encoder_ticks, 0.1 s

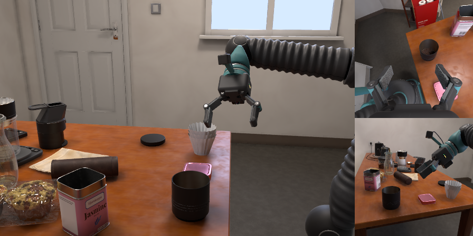R joints 11 -20 104 51 97 103, 350 125 175, 9 76 -64, 96 -24 -15, 96. Torso joints 141. Camera 355 867 430, 15 -94 -31, -99 -15 0
2174,1823,3231,2623,3153,3222,96,141

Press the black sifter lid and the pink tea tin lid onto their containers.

2181,1888,3194,2533,3161,3118,96,141
